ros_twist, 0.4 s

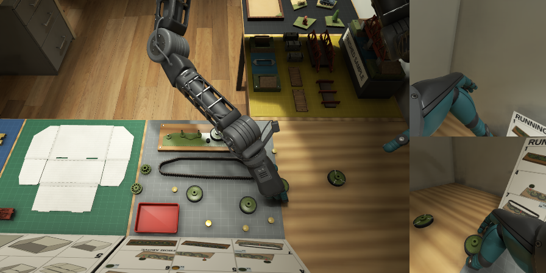R 649 28 14, -12 42 -90, 96 26 -1, 39, tips 16 9 124, 15 84 125, 6 43 74, -10 41 66. L 751 164 371, 59 -51 -63, -73 -67 -15, 96, tips 15 12 123, 21 -106 124, 4 -106 125, -13 -107 122. Base. Camera 926 -165 748, -52 -3 -86, -2 100 -2

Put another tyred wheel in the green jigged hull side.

right_twist: {linear: {x: -0.001, y: -0.001, z: 0.015}, angular: {x: 0.00, y: 0.00, z: 0.00}}
right_gripper: {position: 0.037}
right_thumb: {thumb_x: 0.000, thumb_y: 0.000, thumb_z: 0.000}
right_index: {index_x: 0.000, index_y: 0.000, index_z: 0.000}
right_middle: {middle_x: 0.000, middle_y: 0.000, middle_z: 0.000}
right_ring: {ring_x: 0.000, ring_y: 0.000, ring_z: 0.000}
left_twist: {linear: {x: 0.000, y: 0.000, z: 0.000}, angular: {x: 0.00, y: 0.00, z: 0.00}}
left_gripper: {position: 0.096}
left_thumb: {thumb_x: 0.000, thumb_y: 0.000, thumb_z: 0.000}
left_index: {index_x: 0.000, index_y: 0.000, index_z: 0.000}
left_middle: {middle_x: 0.000, middle_y: 0.000, middle_z: 0.000}
left_ring: {ring_x: 0.000, ring_y: 0.000, ring_z: 0.000}
cmd_vel: {linear: {x: 0.000, y: 0.000}, angular: {z: 0.000}}
